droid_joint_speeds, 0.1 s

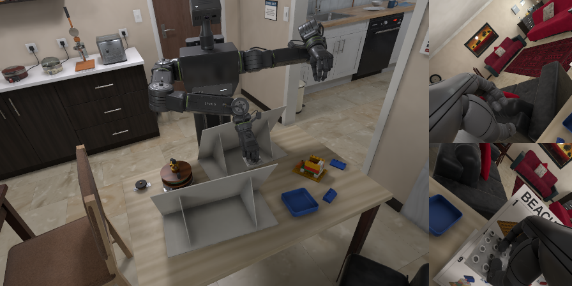R joints 92 5 -101 88 56 -71 82, 539 100 203, -1 0 -100, 98 17 -1, 6, tips 15 26 91, 15 50 92, 5 37 56, -8 35 50, -18 34 45. L joints 114 95 -77 129 80 -73 35, 430 370 450, 34 0 -94, -94 0 -34, 26, tips 12 -20 105, 20 -59 105, 5 -58 105, -9 -34 56, -18 -32 50. Torso joints 725. Base. Camera 1279 -77 817, -82 4 -57, 11 99 -8

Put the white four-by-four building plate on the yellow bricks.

[-0.04, -0.14, 0.04, -0.14, 0.00, -0.04, 0.02, 1.00, 0.000, 0.000, 0.000, 0.000, 0.000, 0.000, 0.000, 0.000, 0.000, 0.000, 0.000, 0.000, 0.000, 0.000, 0.000, 0.00, -0.01, 0.00, 0.00, 0.00, -0.01, 0.01, 0.67, 0.000, 0.000, 0.000, 0.000, 0.000, 0.000, 0.000, 0.000, 0.000, 0.000, 0.000, 0.000, 0.000, 0.000, 0.000, 0.000, 0.000, 0.000, 0.00]
